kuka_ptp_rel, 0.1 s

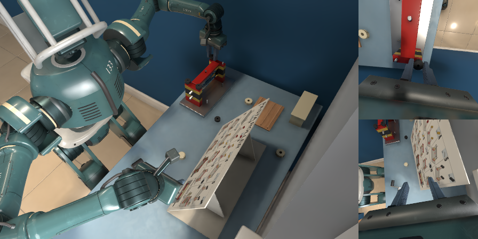R joints 102 45 -87 97 -56 75 -40, 458 -90 279, -7 57 -82, 100 5 -5, 50. L joints 97 120 -93 121 -92 95 -97, 214 524 141, 0 0 -100, -99 13 0, 24. Torso joints 329. Base. Camera 695 -306 950, -39 46 -80, 81 58 -7

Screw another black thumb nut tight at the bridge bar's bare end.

R: PTP_REL {A1 -0.16, A2 0.07, A3 -0.10, A4 0.21, A5 -0.16, A6 -0.24, A7 0.00}
L: PTP_REL {A1 1.66, A2 0.49, A3 -1.33, A4 -0.02, A5 -0.47, A6 0.26, A7 -13.21}
L: GRIP(13.2)
SET_torso({t1 2.1})
